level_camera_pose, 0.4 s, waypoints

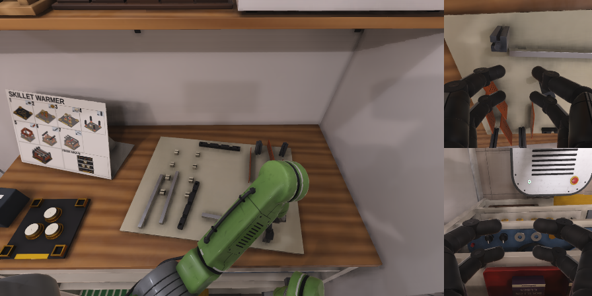R 190 825 64, 0 100 0, -100 0 0, 34, tips 19 -25 130, 18 25 131, -18 25 131, -18 -25 130. L 122 593 267, 2 98 19, -98 -1 18, 31, tips 18 24 147, 18 -23 147, -18 -24 147, -18 24 147. Base. Head 0 49. Camera 1592, 0 75 66, 100 0 0
R547706266500600500400500500034t500500500i500500500m500500500r500500500 L530648317502598519402499518031t500500500i500500500m500500500r500500500 B500500500 E500500

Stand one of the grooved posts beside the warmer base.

L536648309504598520403499524031 E499500
